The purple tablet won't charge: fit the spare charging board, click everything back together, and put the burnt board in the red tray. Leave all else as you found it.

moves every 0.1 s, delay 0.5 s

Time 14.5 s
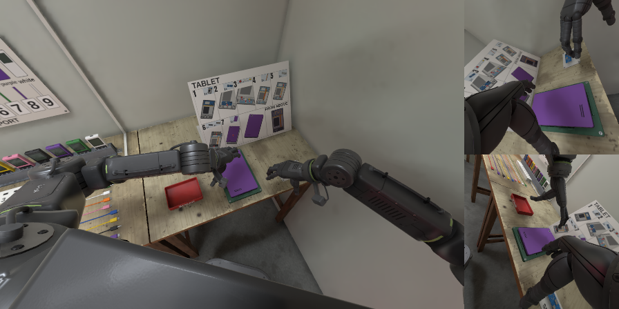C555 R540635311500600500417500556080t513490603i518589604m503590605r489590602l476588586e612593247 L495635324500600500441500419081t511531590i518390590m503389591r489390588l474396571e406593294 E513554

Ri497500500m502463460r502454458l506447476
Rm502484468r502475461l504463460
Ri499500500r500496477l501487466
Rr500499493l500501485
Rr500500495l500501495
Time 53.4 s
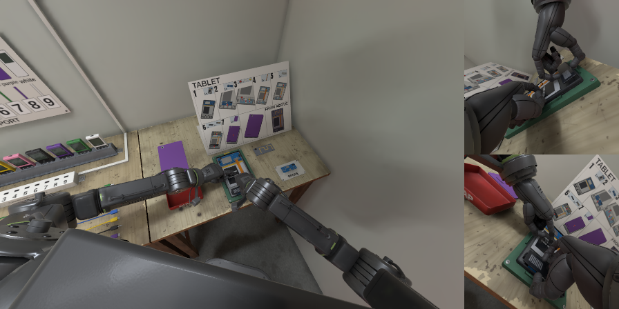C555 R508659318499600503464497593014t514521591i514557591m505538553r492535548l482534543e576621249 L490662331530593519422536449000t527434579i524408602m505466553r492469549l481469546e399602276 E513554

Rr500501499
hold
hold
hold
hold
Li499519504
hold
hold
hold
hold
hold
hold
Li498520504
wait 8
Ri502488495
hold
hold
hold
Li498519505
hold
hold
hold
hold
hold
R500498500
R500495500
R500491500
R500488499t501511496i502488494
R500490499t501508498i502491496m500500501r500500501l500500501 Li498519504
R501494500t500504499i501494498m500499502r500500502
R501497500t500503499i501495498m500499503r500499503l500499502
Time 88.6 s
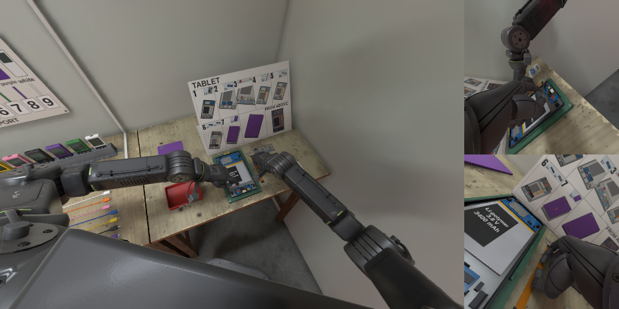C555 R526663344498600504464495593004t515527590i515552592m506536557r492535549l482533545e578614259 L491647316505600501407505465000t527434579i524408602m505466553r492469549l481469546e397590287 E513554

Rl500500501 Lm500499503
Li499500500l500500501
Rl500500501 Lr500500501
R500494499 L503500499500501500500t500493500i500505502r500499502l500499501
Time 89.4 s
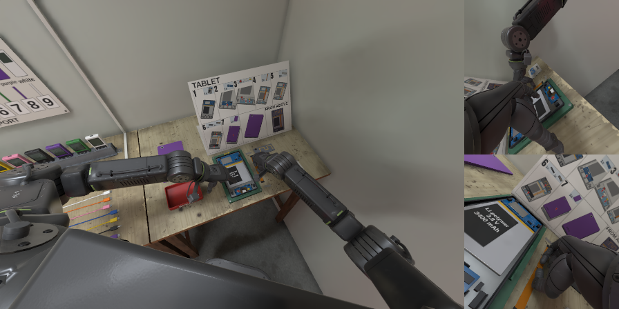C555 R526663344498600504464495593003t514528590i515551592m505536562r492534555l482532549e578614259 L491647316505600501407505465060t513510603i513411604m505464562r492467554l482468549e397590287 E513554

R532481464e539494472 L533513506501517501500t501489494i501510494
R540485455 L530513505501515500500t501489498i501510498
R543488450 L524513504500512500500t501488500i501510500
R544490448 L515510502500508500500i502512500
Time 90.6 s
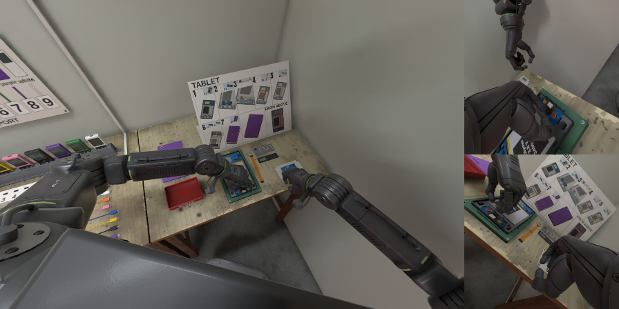C555 R553649313498600505465495593003t514528590i515551592m505536562r492534556l482532550e609603230 L506654319504600500400505492006t514475591i515448592m505464562r492466556l482467550e412595297 E513554

Lt500499499i500502499r501500500
Lt501497498i501504497m500500498r501500498l501500499
Lt500500499i500501499m500499500r501500500l501500500
Lt500499500i500499500m500500501
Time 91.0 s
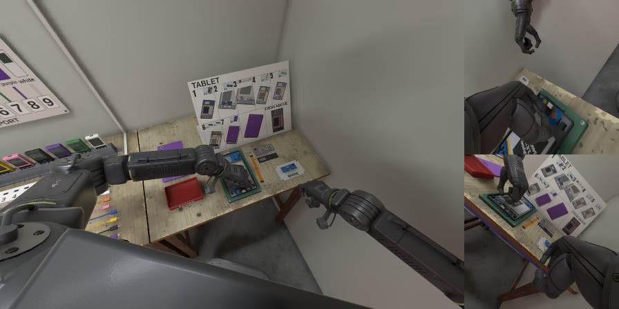C555 R561647304498600505464495593003t514528590i515551592m505536562r492534556l482532550e615595222 L506655319504600500400504492006t514476591i515449592m505464562r491466556l482467550e412595297 E513554

Lr500500501
L500500500t500499501m500500501
L500505500
L499509501500499500500
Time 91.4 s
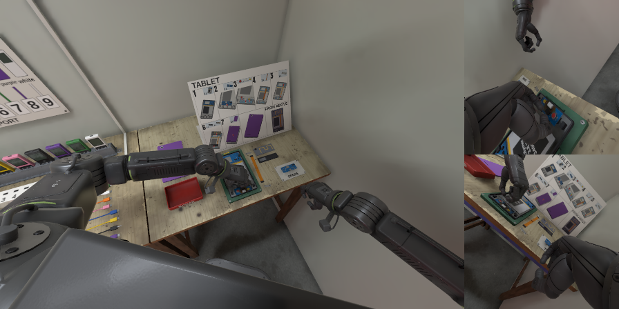C555 R562647303498600504464495593003t514528590i515551592m505536562r492534556l482532550e617594220 L506655319504600500400504492003t515472590i515451591m505463562r492466555l483467550e412595297 E513554

L499511500
L499510500
L500507499
hold
L500501499
hold
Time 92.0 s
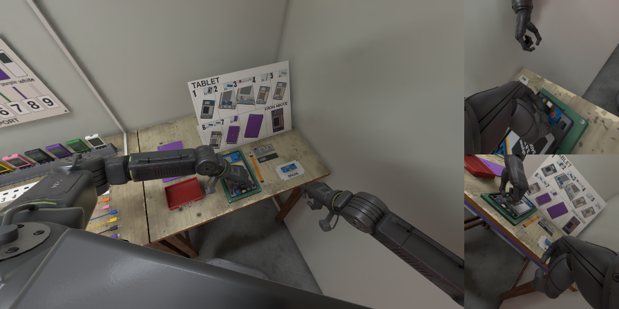C555 R562647303498600504464495593003t514528590i515551592m505536562r492534556l482532550e617594220 L506656319504600500400504491002t515472591i515450591m505464563r492466556l483467550e413596297 E513554

hold
hold
hold
hold
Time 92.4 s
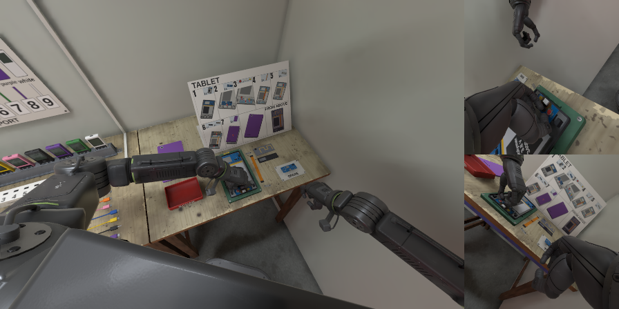C555 R562647303498600504464495593003t514528590i515551592m505536562r492534556l482532550e617594220 L506659319504600500401504491002t515471591i515450591m505464563r492466556l483467550e413597297 E513554

Li500499501
Li499499501
L499501499
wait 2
L499498498
L498496497
L497495493
L496496491
L497498491
Li500501500
L499502498
L499504499
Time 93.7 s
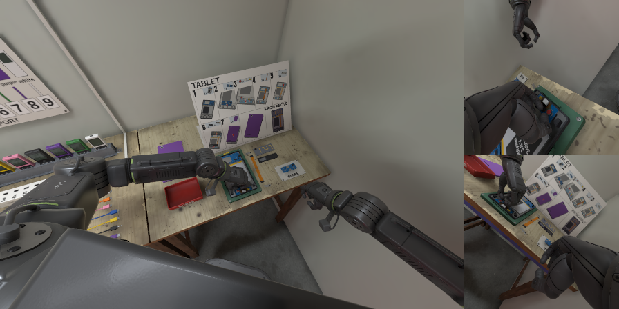C555 R562647303498600504464495593003t514528590i515551592m505536562r492534556l482532550e616594220 L506658319504600500401504491003t515471591i515449592m505464563r492466556l483467550e413597296 E513554

L499504499
hold
hold
Lt500498500i501504500
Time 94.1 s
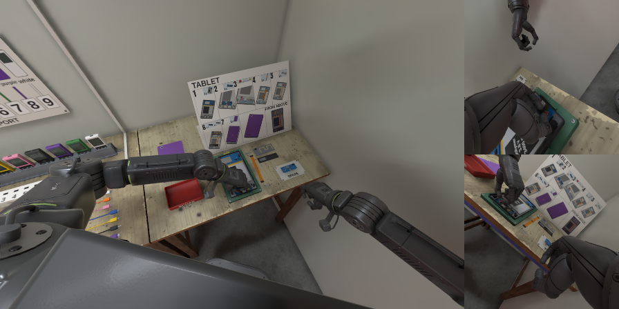C555 R562647303498600504464495593003t514528590i515551592m505536562r492534556l482532550e617594221 L505658317504600500401504491003t515471591i515449592m505464563r492466556l483467550e411597296 E513554

Lt500496500i501506500
Lt500496500
Lt500501500i500502499
Lt500498498i500503497m500500499r500500499l500500499
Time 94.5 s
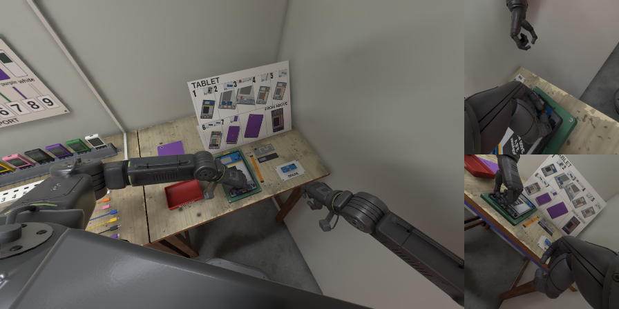C555 R562647303498600504464495593003t514528590i515551592m505536562r492534556l482532550e617594220 L505659317504600500401504491002t515471591i515450592m505464563r492466556l483467550e411597295 E513554

Lm500500497r500500498l500500498
Lr500500497
Lm500500497l500500498
Li501503499m500500498r499500498l500500498
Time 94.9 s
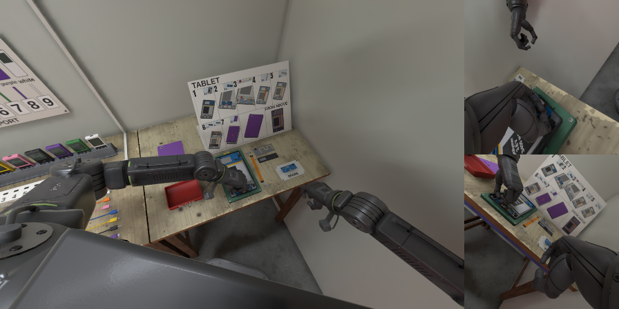C555 R562647303498600504464495593003t514528590i515551592m505536562r492534556l482532550e617594221 L505659317504600500401504491000t514470591i516453593m505464563r492466556l483467550e411597295 E513554

Lm500500498
hold
L499496499r500499499
L499494499
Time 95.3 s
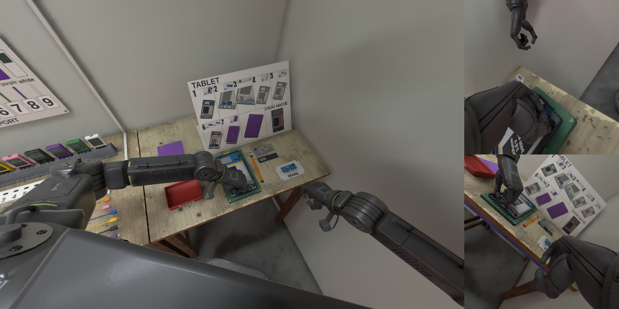C555 R562647303498600504464495593003t514528590i515551592m505536562r492534556l482532550e616594220 L505659317504600500401504491000t514471590i515453592m505463560r492466554l482467548e411597295 E513554

L499494500
L500496500
hold
L500499499
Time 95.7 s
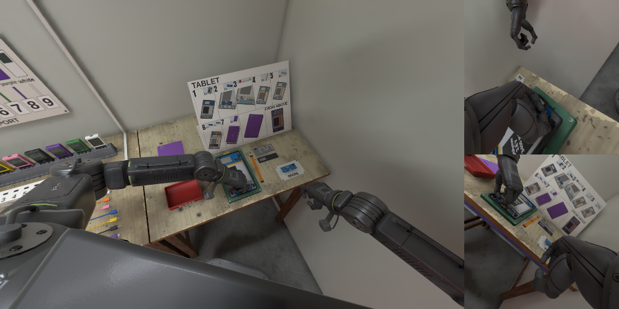C555 R562647303498600504464495593003t514528590i515551592m505536562r492534556l482532550e616594220 L505659317504600500401504491000t514470590i516453592m505463558r491466552l482467547e411597295 E513554

hold
hold
hold
hold
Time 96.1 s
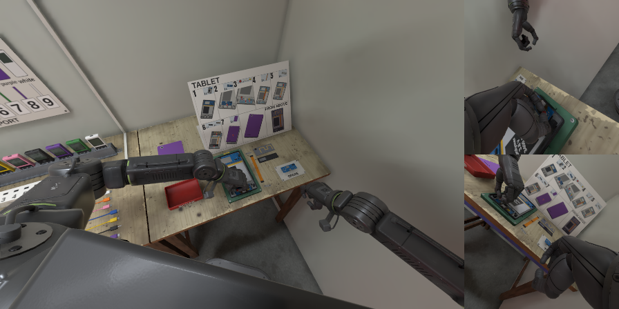C555 R562647303498600504464495593003t514528590i515551592m505536562r492534556l482532550e617594220 L505657317504600500401504491000t514470590i516453592m505463558r492465551l482467546e411596296 E513554

hold
L501494505
L504490511e505493510
L507489521500501500500
L510492529500502500500
R500499499 L511495534
L511498534
L509503526i500502499
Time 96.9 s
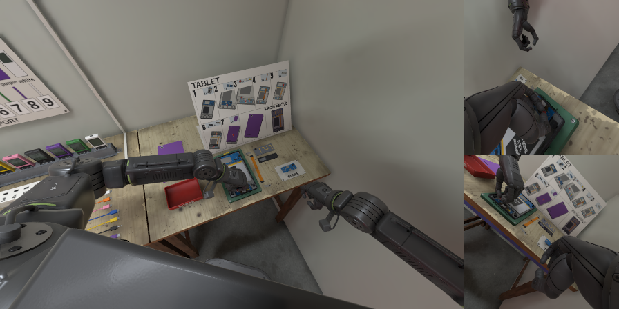C555 R562647303498600504464495593003t514528590i515551592m505536562r492534556l482532550e617594220 L505657317504600500401504491000t514470590i516453592m505463558r492465551l482467546e411596296 E513554

L505508517501501500500
L502510507t500497501i500502500m500500505r500501504l500500504
L500507502i500502501
Lt500497501
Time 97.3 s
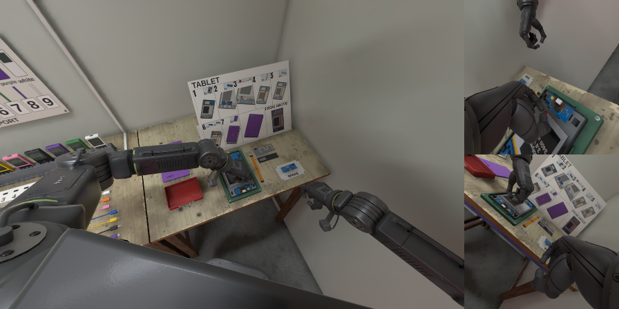C555 R562647303498600504464495593003t514528590i515551592m505536562r492534556l482532550e617594220 L508654326504600500400504493000t514469590i516454591m505464558r492465551l482467546e415594301 E513554

Li500499500
Lt500497498i500503498m500500499l500500499
L499498499m500500497r500500498l500500498
L499493499
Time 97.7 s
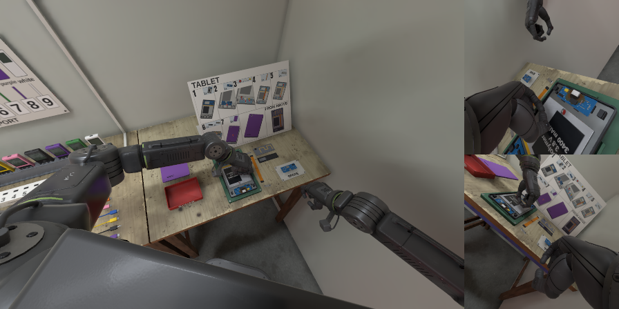C555 R562647303498600504464495593003t514528590i515551592m505536562r492534556l482532550e617594220 L511657333504600500400504494000t515467590i516456591m505464560r492466553l482467548e421594303 E513554

L499489498500498500500t501498499
L498490496500494500500t501501500i500499500m500500501
L498493494500491500500t500504500i499494500m500500502r500500501l501500501
L497497493500489500500t500506500i499492500r500500502
L497498493500488500500m500500502l500500501
